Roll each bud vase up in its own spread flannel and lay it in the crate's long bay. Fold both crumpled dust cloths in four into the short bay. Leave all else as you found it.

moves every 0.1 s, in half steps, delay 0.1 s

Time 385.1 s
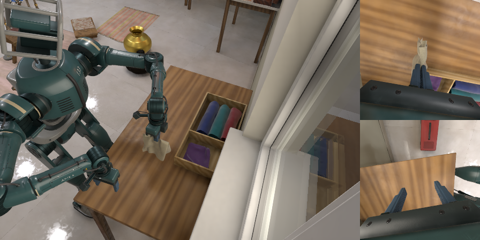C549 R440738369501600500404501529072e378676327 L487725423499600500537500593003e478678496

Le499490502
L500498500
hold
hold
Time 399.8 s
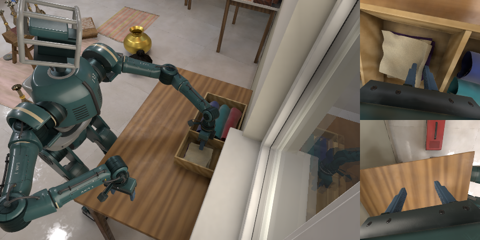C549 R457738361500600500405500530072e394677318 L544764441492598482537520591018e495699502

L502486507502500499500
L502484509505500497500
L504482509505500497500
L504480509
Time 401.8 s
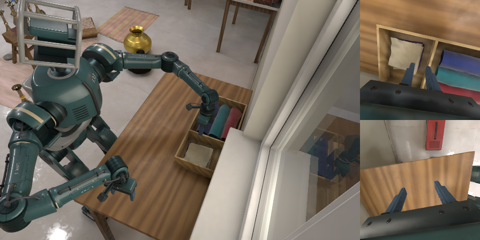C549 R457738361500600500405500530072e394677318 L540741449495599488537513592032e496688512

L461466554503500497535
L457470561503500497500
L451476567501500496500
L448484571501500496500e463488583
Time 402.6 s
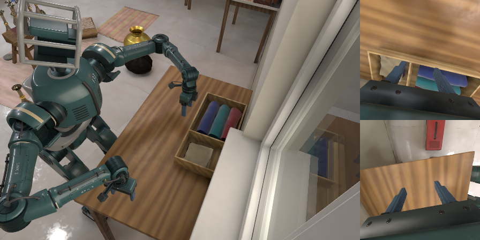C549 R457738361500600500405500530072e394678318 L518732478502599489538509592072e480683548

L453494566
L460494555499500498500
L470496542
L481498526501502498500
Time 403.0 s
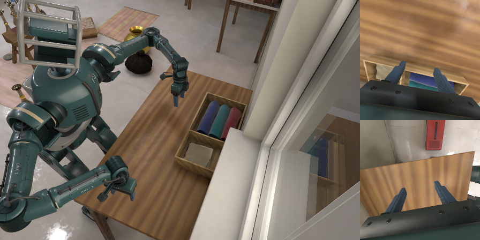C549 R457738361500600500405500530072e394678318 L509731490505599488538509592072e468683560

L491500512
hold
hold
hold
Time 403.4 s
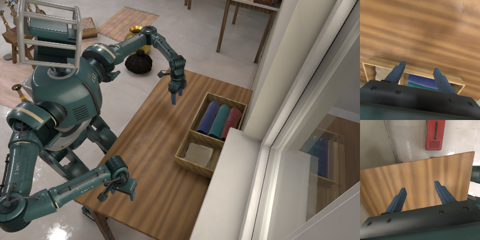C549 R457738361500600500405500530072e394678318 L508731492505599489539508592072e467682561

hold
hold
hold
hold
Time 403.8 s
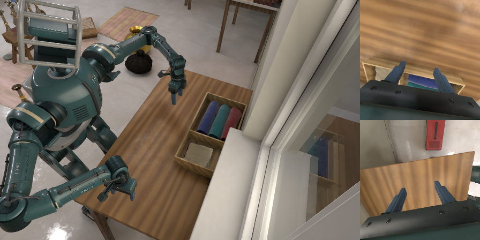C549 R457738361500600500405500530072e394678319 L508731492505599489539508592072e467682561

hold
hold
hold
hold
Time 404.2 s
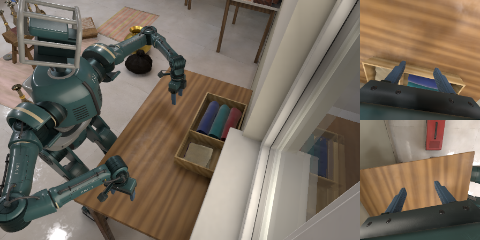C549 R457738361500600500405500530072e394678319 L508731492505599489539508592072e467682561

done
